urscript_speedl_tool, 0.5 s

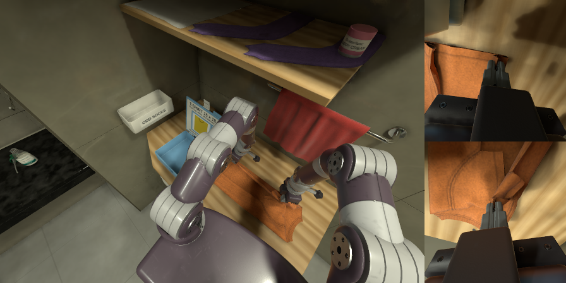R 330 787 277, 0 100 -1, 17 1 99, 3. L 125 825 505, -12 98 13, 66 -2 75, 4. Base. Head 35 52. Camera 1709, 0 79 61, 100 0 0

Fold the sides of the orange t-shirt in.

speedl(in_tool([0.049, -0.078, 0.068, 0.00, -0.01, -0.47]), a=5) # right
rq_move(255) # right
speedl(in_tool([-0.003, -0.023, 0.014, 0.00, 0.00, 0.00]), a=5) # left
rq_move(252) # left
set_base([0.000, 0.000, 0.000])
set_head([0.00, 0.00])
